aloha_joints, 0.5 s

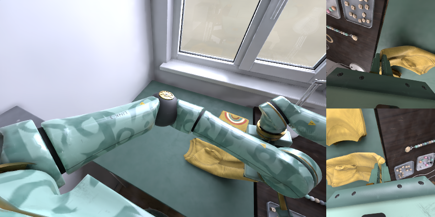R joints 87 35 -93 98 -146 116 26, 486 -205 137, 0 -25 -97, 0 -97 25, 7. L joints 81 -15 -96 84 80 -92 134, 392 -205 137, 31 -24 -92, -2 97 -26, 7. Torso joints 312. Base. Camera 148 34 598, 61 29 -73, 43 -90 0
[1.417, -0.264, -1.678, 1.465, 1.393, -1.597, 2.339, 0.06, 1.511, 0.612, -1.626, 1.714, -2.544, 2.030, 0.452, 0.06, 0.312, 0.000, 0.000, 0.000]

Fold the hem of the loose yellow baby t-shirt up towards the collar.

[1.400, -0.305, -1.668, 1.405, 1.364, -1.562, 2.313, 0.07, 1.530, 0.638, -1.655, 1.719, -2.551, 2.041, 0.426, 0.07, 0.312, 0.000, 0.000, 0.000]
